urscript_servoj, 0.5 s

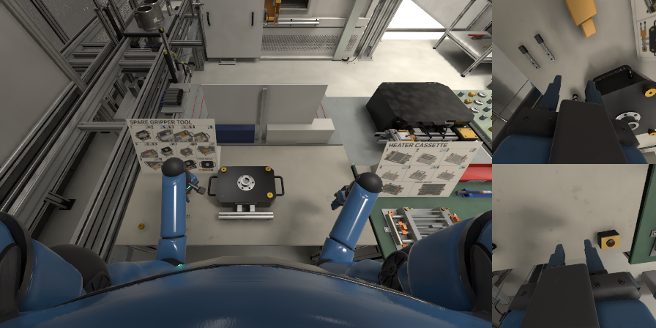R joints 33 -1 109 0 -107 -33, 368 -400 132, 0 0 -100, 0 -100 0, 40. L joints 4 -1 111 1 -109 48, 420 238 144, 0 -1 -100, 78 -62 1, 48. Torso joints 845. Base. Head 0 58. Camera 99 0 906, 53 0 -85, 0 -100 0
servoj([0.5710, -0.0251, 1.8995, 0.0020, -1.8729, -0.5716]) # right
rq_move(147) # right
servoj([0.0712, -0.0239, 1.9367, 0.0089, -1.9105, 0.8307]) # left
rq_move(124) # left
set_torso([0.845])
set_base([0.000, 0.000, 0.0000])
set_head([-0.0015, 1.0123])

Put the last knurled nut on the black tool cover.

servoj([0.5697, -0.0248, 1.8991, 0.0010, -1.8727, -0.5706]) # right
servoj([0.4789, -0.0694, 1.9755, 0.0020, -1.9079, 1.0639]) # left
set_head([-0.0002, 1.0133])
